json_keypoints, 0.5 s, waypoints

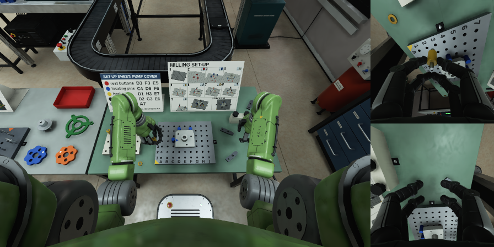R 436 -297 121, 0 0 -100, -100 4 0, 34, tips 18 -25 147, 18 25 147, -18 25 146, -18 -26 146. L 404 140 135, -12 -31 -94, 92 -38 0, 14, tips 18 14 146, 18 -16 146, -18 -6 146, -18 4 146. Base. Head 0 60. Camera 99 0 817, 50 0 -87, 0 -100 0
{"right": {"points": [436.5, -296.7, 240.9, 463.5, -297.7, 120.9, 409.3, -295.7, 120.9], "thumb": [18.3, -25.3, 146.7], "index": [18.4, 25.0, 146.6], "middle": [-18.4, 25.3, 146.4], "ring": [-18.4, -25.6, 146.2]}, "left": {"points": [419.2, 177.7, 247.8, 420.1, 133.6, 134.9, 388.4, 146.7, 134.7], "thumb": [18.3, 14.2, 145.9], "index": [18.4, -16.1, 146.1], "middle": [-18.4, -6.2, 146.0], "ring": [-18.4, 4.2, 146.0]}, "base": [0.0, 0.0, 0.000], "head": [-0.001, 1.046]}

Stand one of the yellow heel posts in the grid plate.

{"right": {"points": [436.3, -296.8, 241.0, 463.3, -297.8, 121.0, 409.3, -295.8, 121.0], "thumb": [18.1, -26.0, 146.6], "index": [18.4, 24.7, 146.5], "middle": [-18.4, 25.8, 146.2], "ring": [-18.4, -25.9, 146.0]}, "left": {"points": [368.7, 61.6, 222.5, 351.4, 22.8, 109.9, 335.4, 35.4, 109.8], "thumb": [18.3, 2.2, 140.5], "index": [18.4, 2.0, 138.4], "middle": [-18.4, 11.6, 136.5], "ring": [-18.4, -14.6, 135.5]}, "base": [-0.1, 0.1, 0.000], "head": [-0.001, 1.045]}
